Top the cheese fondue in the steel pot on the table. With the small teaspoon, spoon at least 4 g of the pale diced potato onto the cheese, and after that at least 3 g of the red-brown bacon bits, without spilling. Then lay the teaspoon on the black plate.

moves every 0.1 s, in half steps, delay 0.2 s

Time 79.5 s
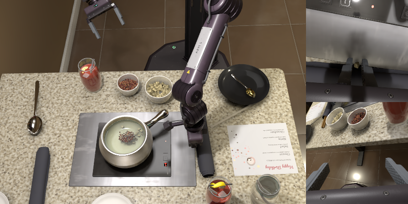C555 R441774529543560433411540479110e432728647 L520800411502600500493500600017e543691471

hold
hold
hold
hold
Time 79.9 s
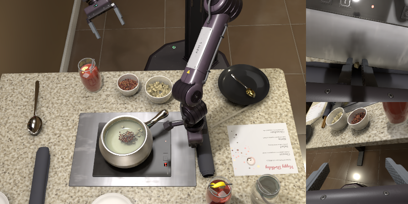C555 R441774529543560433411540479110e432728647 L520800411502600500493500600017e543691471

hold
hold
hold
hold
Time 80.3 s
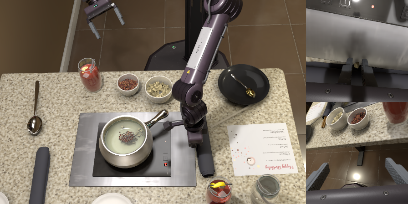C555 R441774529543560433411540479110e432728647 L520800411502600500493500600017e543691471

hold
hold
hold
hold
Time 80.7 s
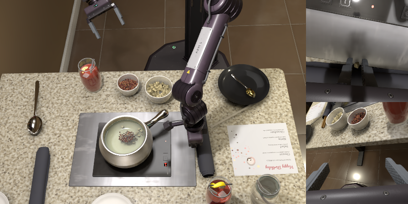C555 R441774529543560433411540479110e432728647 L520800411502600500493500600017e543691471

hold
hold
hold
hold
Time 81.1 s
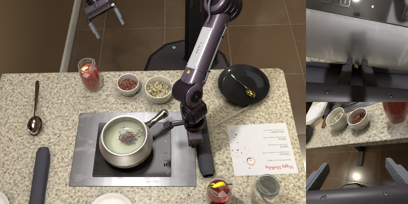C555 R441774529543560433411540479110e432728647 L520800411502600500493500600017e543691471

hold
hold
hold
hold
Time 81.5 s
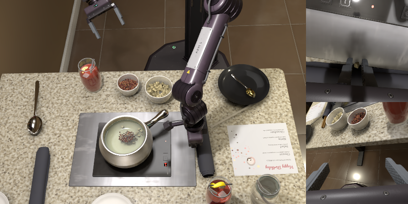C555 R441774529543560433411540479110e432728647 L520800411502600500493500600016e543691471

hold
hold
hold
hold
